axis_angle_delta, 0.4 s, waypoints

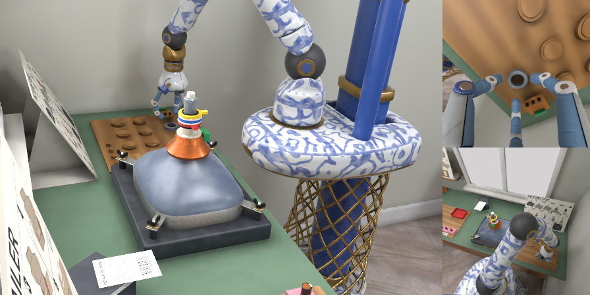R 350 -265 53, -1 0 -100, 44 -90 -1, 55, tips 0 -35 147, 31 17 147, -31 17 147. Base. Camera 819 1152 711, -37 -81 -46, -92 38 8

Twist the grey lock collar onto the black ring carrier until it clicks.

position: -0.1 -0.6 -2.2; rotation: -0.51 -0.29 0.81 0.5; gripper: 5.5; index: 0.0 0.0 0.0; middle: 0.0 0.0 0.0
